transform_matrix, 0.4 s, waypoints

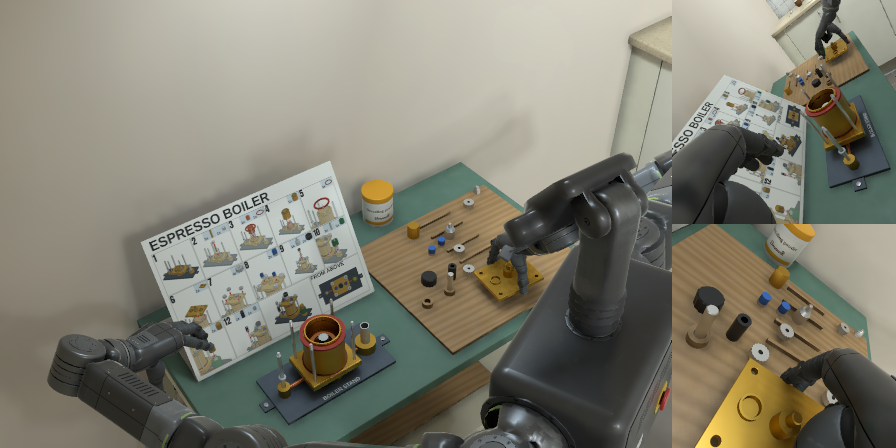R 287 -438 52, -1 0 -100, 88 -47 -1, 87, tips 15 -3 125, 23 99 126, 6 98 125, -9 41 58, -21 40 53. L 596 193 208, -4 -28 -96, 10 95 -28, 96, tips 15 12 123, 21 -106 124, 4 -106 125, -13 -107 122, -28 -104 102. Base. Camera -147 727 1281, 45 -60 -66, -83 -56 -6
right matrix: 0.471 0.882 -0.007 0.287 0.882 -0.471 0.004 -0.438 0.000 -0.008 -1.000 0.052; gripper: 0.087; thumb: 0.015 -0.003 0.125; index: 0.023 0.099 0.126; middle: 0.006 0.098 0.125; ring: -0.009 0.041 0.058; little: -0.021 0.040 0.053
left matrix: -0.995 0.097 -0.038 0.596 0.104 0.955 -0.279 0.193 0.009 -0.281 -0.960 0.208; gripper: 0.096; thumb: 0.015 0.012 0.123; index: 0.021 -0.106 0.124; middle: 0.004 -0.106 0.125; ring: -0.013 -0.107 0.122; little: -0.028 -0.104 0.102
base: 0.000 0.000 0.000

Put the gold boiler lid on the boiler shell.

right matrix: 0.478 0.879 0.004 0.288 0.879 -0.478 0.000 -0.435 0.002 0.003 -1.000 0.064; gripper: 0.072; thumb: 0.016 0.030 0.125; index: 0.022 0.086 0.129; middle: 0.006 0.079 0.124; ring: -0.010 0.043 0.056; little: -0.021 0.041 0.051
left matrix: -0.995 0.089 -0.035 0.595 0.095 0.955 -0.281 0.193 0.008 -0.283 -0.959 0.209
